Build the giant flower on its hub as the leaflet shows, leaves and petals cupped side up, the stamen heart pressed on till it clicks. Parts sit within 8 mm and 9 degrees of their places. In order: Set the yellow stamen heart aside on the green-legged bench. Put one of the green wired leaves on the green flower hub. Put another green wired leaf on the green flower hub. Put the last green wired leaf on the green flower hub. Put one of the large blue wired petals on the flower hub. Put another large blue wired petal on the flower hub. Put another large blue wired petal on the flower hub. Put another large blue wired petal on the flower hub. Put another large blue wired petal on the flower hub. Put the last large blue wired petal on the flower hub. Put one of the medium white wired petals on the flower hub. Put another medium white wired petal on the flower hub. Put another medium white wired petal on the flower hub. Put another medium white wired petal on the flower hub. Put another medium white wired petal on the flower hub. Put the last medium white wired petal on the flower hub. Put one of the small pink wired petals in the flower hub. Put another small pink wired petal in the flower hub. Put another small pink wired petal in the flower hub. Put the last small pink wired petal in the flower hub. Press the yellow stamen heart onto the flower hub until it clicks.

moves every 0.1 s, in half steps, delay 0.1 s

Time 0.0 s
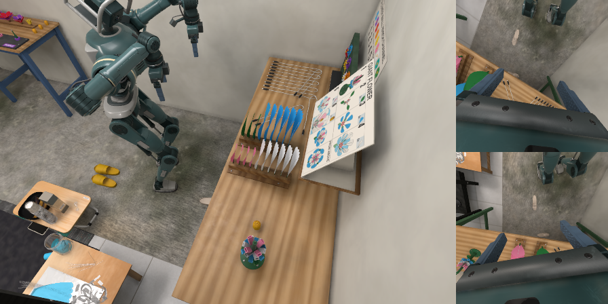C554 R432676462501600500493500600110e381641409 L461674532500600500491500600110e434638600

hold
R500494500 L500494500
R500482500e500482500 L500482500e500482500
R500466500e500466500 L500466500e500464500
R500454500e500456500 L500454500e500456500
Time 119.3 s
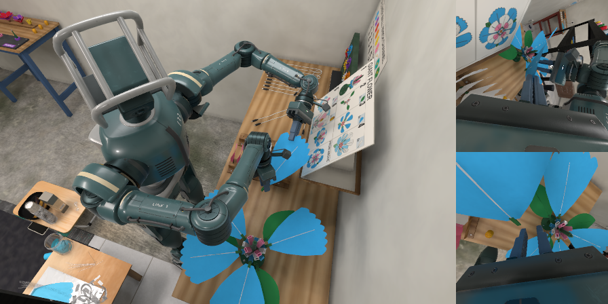C554 R534705360518596479532474409020e491640306 L558684392467549419438424479002e519652485

R502512507500498497500 L507502480
hold
hold
hold
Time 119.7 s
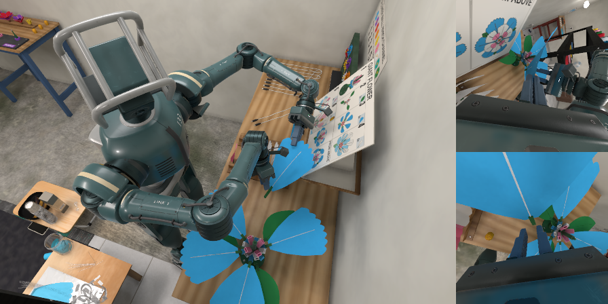C554 R534707361519596478532473409020e492641307 L559684389469548418439424478002e520652484

hold
hold
R510508497500498500500
R516518495500496500500
R514526495
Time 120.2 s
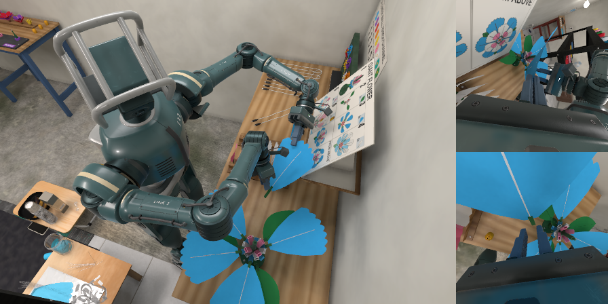C554 R535708361520596479533473410020e492642307 L559685389469549418439424478002e520652484

R509530495
R506524495
R502516497
hold
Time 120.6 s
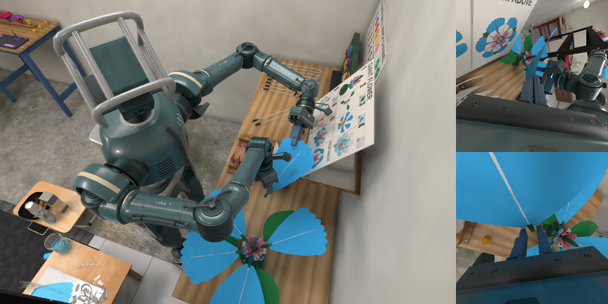C554 R537713360520596479534473410020e492645307 L559685389469549418439424478002e520652484

R500502500
R500500500500500500480
hold
hold
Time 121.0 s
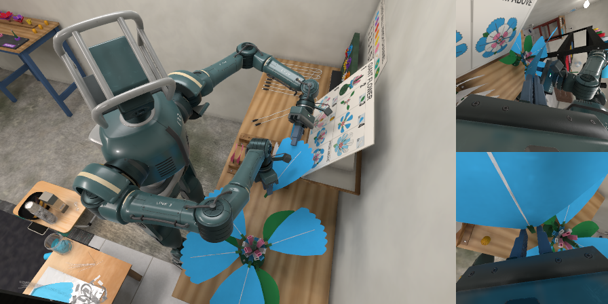C554 R537714360520596479534473410016e492645307 L559685389469549418439424478002e520652484

hold
hold
hold
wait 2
L500500500500500500515
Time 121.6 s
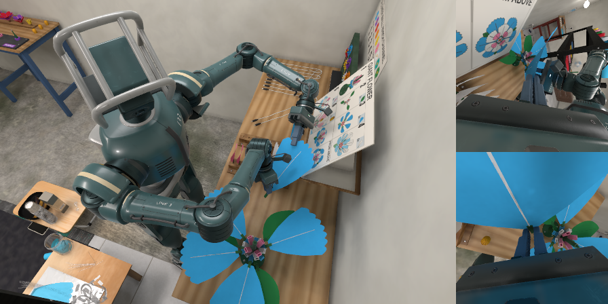C554 R537714360520596479534473410009e492645307 L559685389469549418439424478002e520652484

hold
hold
hold
L502498504
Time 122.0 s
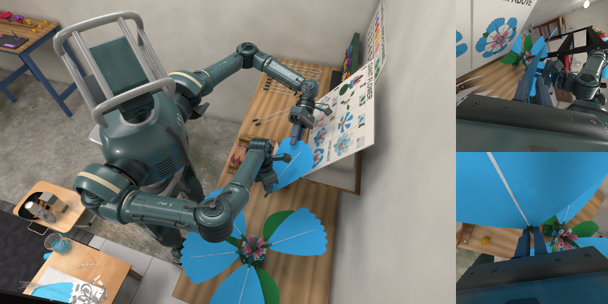C554 R537714360520596479534473410009e492645307 L559685389469549418439424478017e520652484

L503492512
L507486523
L513480533
R500500493502504501500 L517480543501500498500
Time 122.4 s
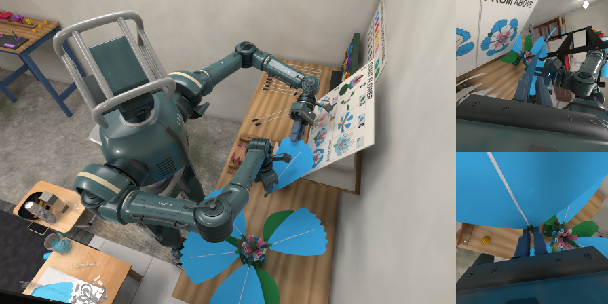C554 R537714360520596479534473410009e492645307 L561682394469549418439424478017e518652486

R502502481503508502500 L521488551501502496500
R501506463507516508500 L526502565501506488500
R501510443510528510500 L530520579502510481500
R505512431511534511500 L535534592501512476500
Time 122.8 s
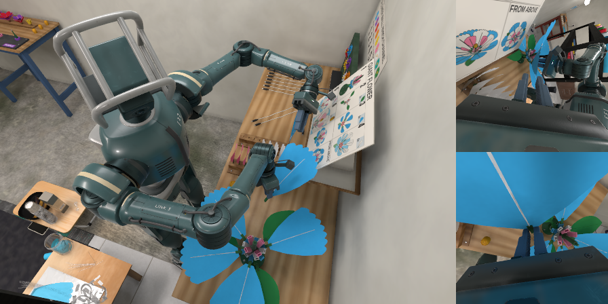C554 R537715352512597481523479405009e491647301 L566682408470552420432430480017e516652488

R506514429512536514500 L539542600501514473500
R508516428511538516500 L538544605504514472500
R510520422512542517500 L537544606504514472500e504500498
R511524413514548518500 L534544604504514472500
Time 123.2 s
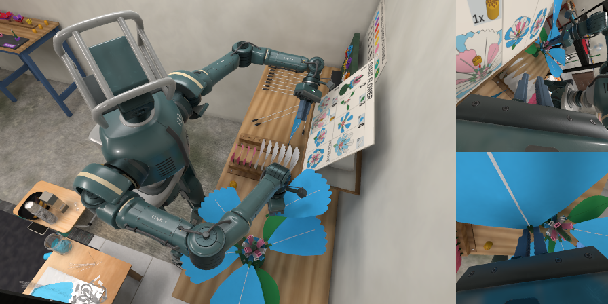C554 R539719335497599490496490401009e487651291 L575691432473559424417446488017e516653488

R512530406514554518500 L530542602506514472500
R510536402515556517500 L528544598508514470500
R504538402518558516500 L525544595509516472500
R498540410515556517500 L520544586511516476500
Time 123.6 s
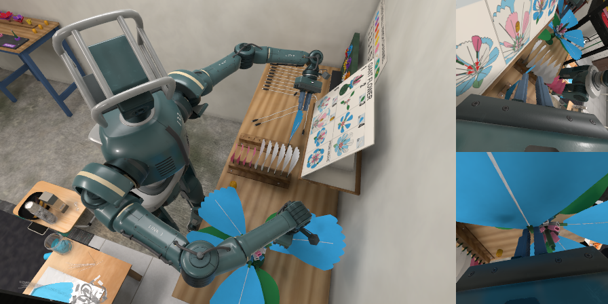C554 R541726313482598508455499411009e482659283 L581701454479568429406466495017e518655486

R493546424513550515500 L517542576510514480500
R487550442512542514500 L514540561508512483500
R485550458511534511500 L508536542507510488500
R484542478508524509500 L505530524506508492500
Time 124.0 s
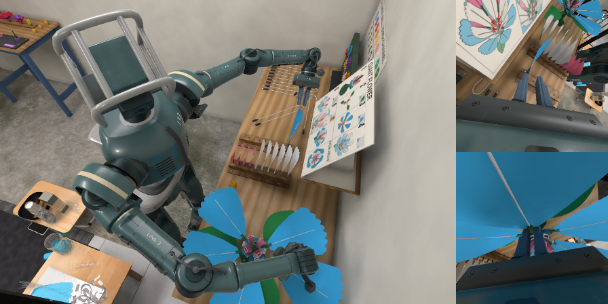C554 R538737300477594525428501431009e478667280 L584709467482574435402478503017e523658480

R485528493505514506500 L503524510504506495500
R488514503 L502516501
hold
hold
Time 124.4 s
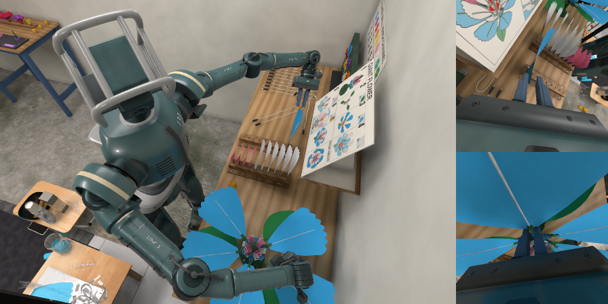C554 R535741299476593528424500435009e477669279 L584713469481575437402480505017e525660478

L501500498
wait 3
R502500501 L501502498
R500500503 L501504496502500501500
R498502506 L500504493
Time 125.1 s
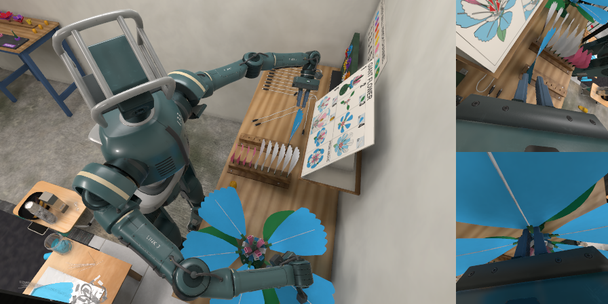C554 R535741299476593528424500435009e477669279 L585714468481575437402480505017e525660478

R495504506 L500506493
R492504507 L498508493
R494504508 L498508493
R495504506 L498508493501500498500
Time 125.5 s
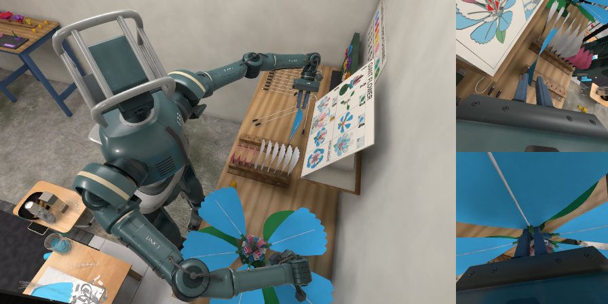C554 R534742301476593528424500435009e476670278 L584715466481576438402480505017e524660479

R495504506 L498508493
R492504507 L499508494
R492504507 L499508494
R495504506 L498508493
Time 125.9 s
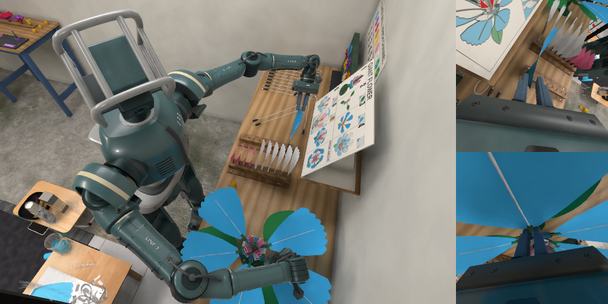C554 R533743302476593528424500435009e475670277 L584717465481576438402480505017e523660480

R495504506 L498508493
R494504508 L498508493
R494504508 L498508493
R494502508 L498508493
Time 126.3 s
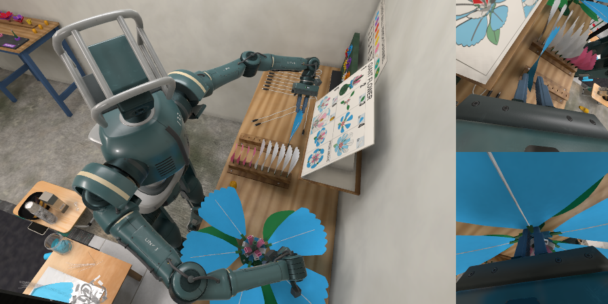C554 R532744304476593528424500435009e474670276 L584719463481576438402480505017e522661481

R494502508 L499508494
R495504506 L498506496
R494504508
R494504508
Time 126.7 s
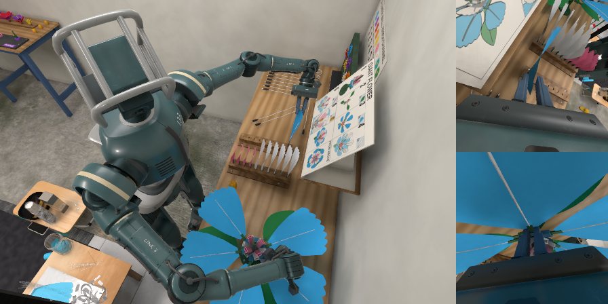C554 R530745305476593528424500435009e474671276 L583720462481576438402480505017e521661482

R494504508
hold
R498502503
hold
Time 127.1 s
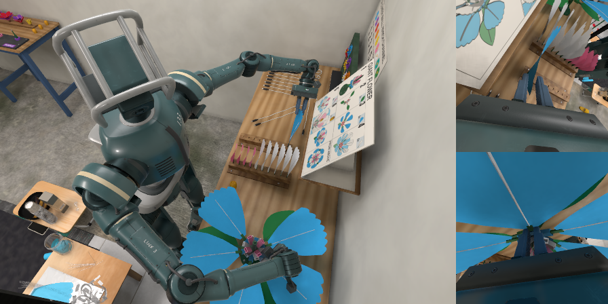C554 R529745306476593528424500435009e473671275 L583720462481576438402480505017e521661482

hold
R500500500500500500510 L500500500500500500483
R500500500500500500507
hold
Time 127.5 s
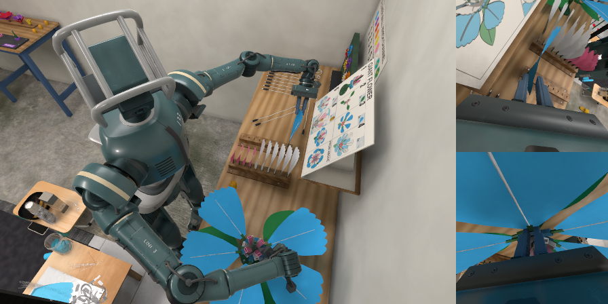C554 R529745307476593528424500435018e473671275 L583720462481576438402480505010e521661482

hold
hold
R501494498 L500492500
R501488498 L499482502500500497500
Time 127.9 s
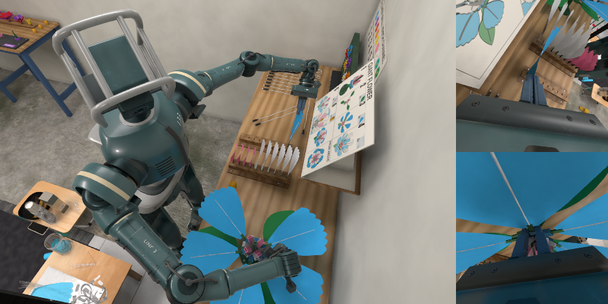C554 R529745307476593528424500435016e473671275 L583720462481576438402480505002e521661482

R502480497 L496472502498500496500
R504474498 L493466502498500496500
R506464499500498500500 L490462503498500496500
R504456501498494499500 L485456503498500499500
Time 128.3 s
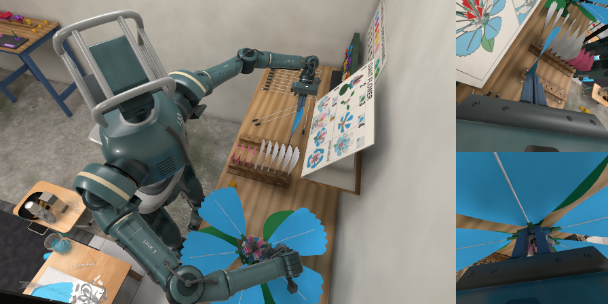C554 R530742306476593528424500435016e473668275 L582714463482576438402482505002e517657486

R504454505497486498500 L464446505497498508500
R504456511494476498504 L440438499495496519500
R501454521491468495500 L416434494493494532500
R498454532489460494500 L405434485491492538500
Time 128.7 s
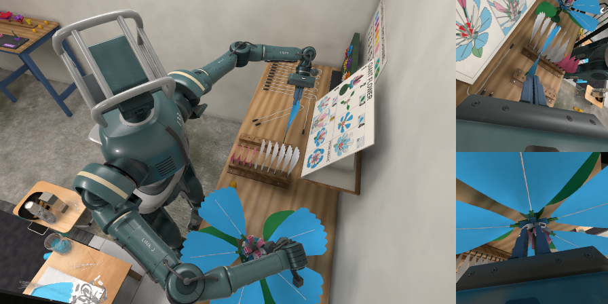C554 R531731308474594521434499425020e476662276 L572701463477573435404473504001e508654494

R495458542488456496500 L415446473488490536500
R493460552488454496500 L435460460486488535500
R491464558490452497500 L454472445484486531500
R488466561488452499500 L468482430485484526500e477504510
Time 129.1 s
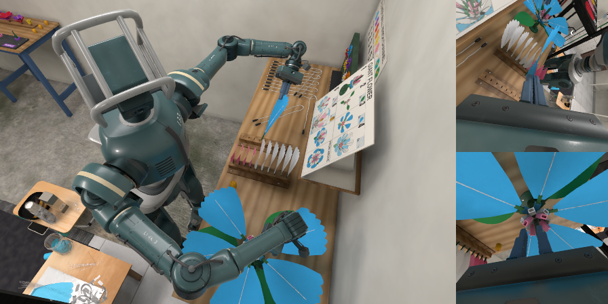C554 R530722318474596504462493408020e481656281 L555690456465559427414448499001e498653500

R486468565488452499500 L477492415485480526500e484506508
R483470565490452497500e525468542 L486502403483478525500e489504504
R484472563490452497500 L490512399486476525500e496502502
R484474563488452496500 L489520396490474525500e501502498
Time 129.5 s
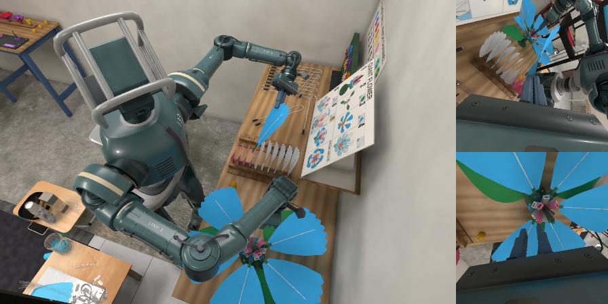C554 R527715333478596486498485401020e487649291 L550689436467543416426433494001e496654501

R486476565489454494500 L488528387492474527500e508504496
R488480564491456495500 L489532383493472525500
R493488558492462497500 L488534385496472528500
R495494549494468495500 L487532389496472528500
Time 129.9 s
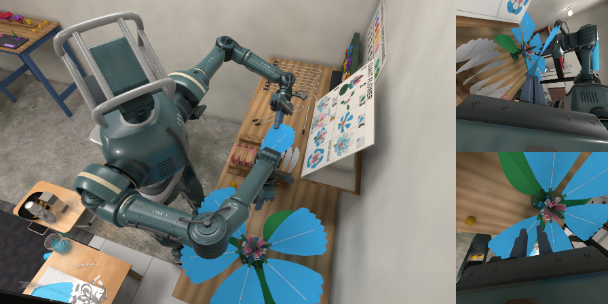C554 R524710347488595471531476408020e491645302 L547695412477533408444419484001e499655500

R496502538495476496500 L489526403497476523500
R498508526497482498500 L490520424499482517500e529504485
R499510514498490499500 L493514450500486513500e524500488
R499512504498496499500 L498508470501492508500
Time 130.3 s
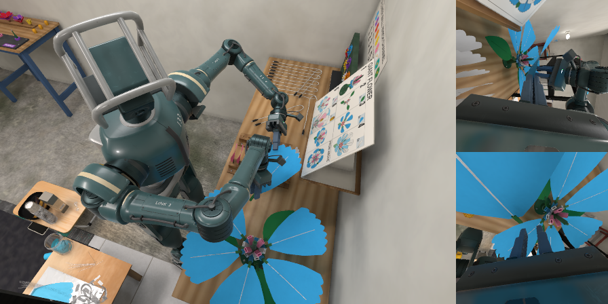C554 R524710354496594466546472416020e492644308 L544700392487529405462410478001e505656496

L500504487500496503500
hold
hold
hold
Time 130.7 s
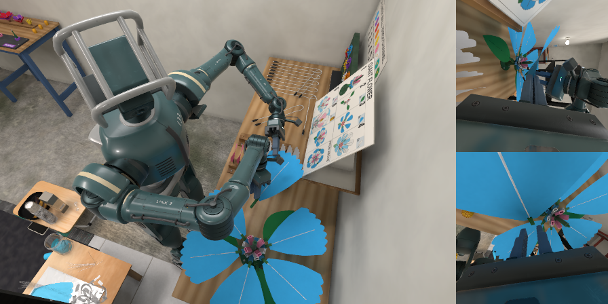C554 R523712355497594466547471416020e493645308 L544701390489529405464410476001e505656496

hold
R504512498503498500500
R507522498503496500500
R505528494
R500530490
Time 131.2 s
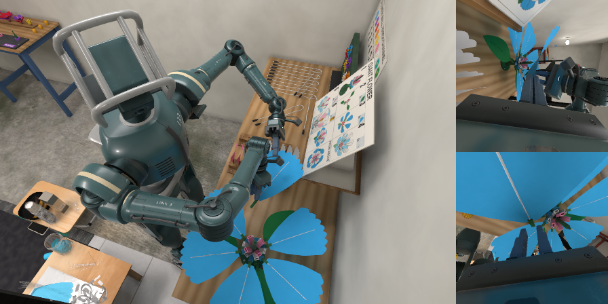C554 R524715354497594467548472417020e493647308 L544701390489529405464410476001e505656496

R499524492
R499516494
hold
hold
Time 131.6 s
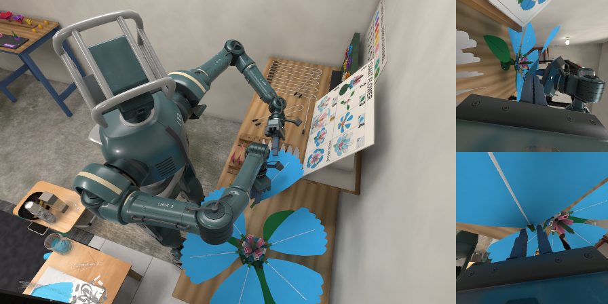C554 R524719352497594467548472417020e492649307 L544701390489529405464410476001e505656496

R500500500501500498480
hold
hold
hold
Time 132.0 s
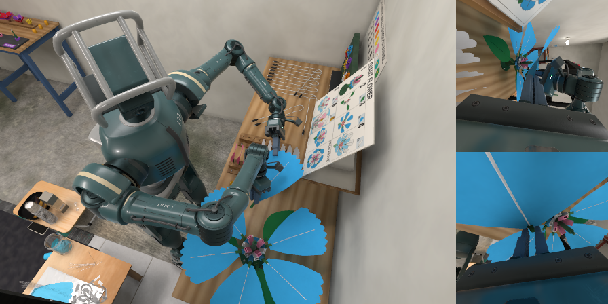C554 R524720352498594467548472417010e492649306 L544701390489529405464410476001e505656496

hold
hold
B500500503
B498501511
B495501522
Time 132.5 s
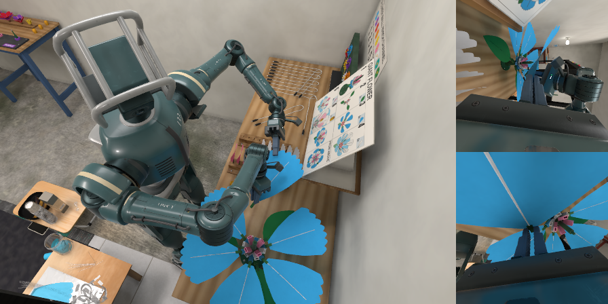C554 R525720353498594467548472417009e493649307 L544701391490529405464410476001e503656497

B492501534
B491502544
B489502553
B487502562
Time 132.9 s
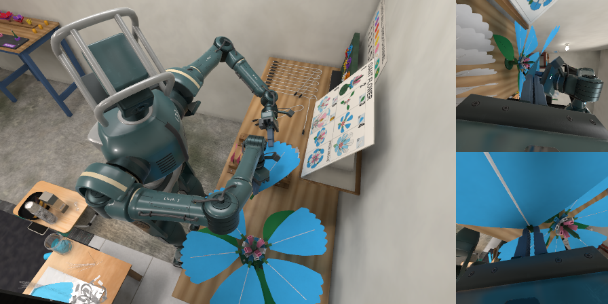C554 R524720366502594467557472423009e499649318 L539701406501529404467410472001e485656508

B486503568
L498500499 B485503572
B484502575
B484502576
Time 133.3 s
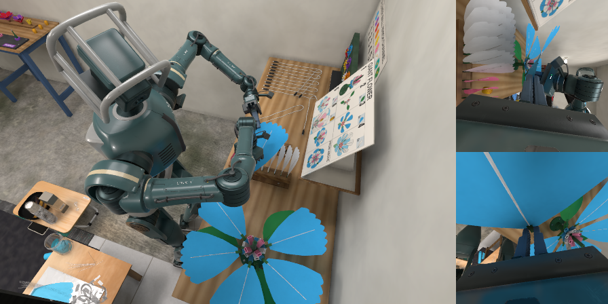C554 R520720390509594468573472437009e506649339 L527701432521529407474410466001e450656521

B484503575
B484503573
B485502569
B487502563
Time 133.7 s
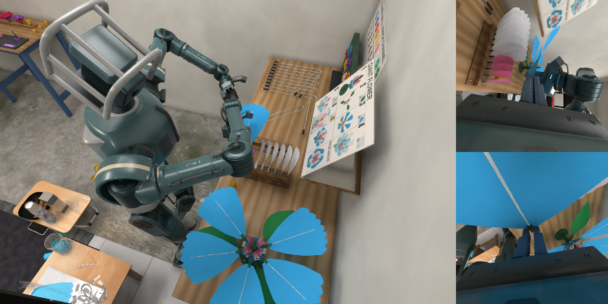C554 R510720414516594471585472455009e508649361 L506701457542529414483410461001e412656526

B489502554
B491502545
B493501535
B495501525
